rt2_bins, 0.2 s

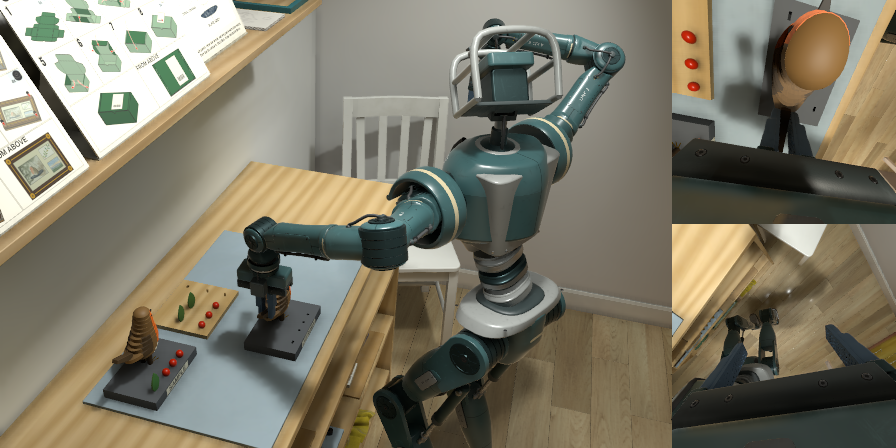R 287 -302 1187, 0 0 -100, 0 -100 0, 110. L 201 547 955, 3 -4 -100, -87 -50 0, 12. Base. Camera -827 1312 1979, 62 -58 -53, -68 -74 2

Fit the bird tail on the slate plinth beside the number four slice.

0 128 128 128 128 128 128 0 128 128 132 138 133 128 255 128 128 128
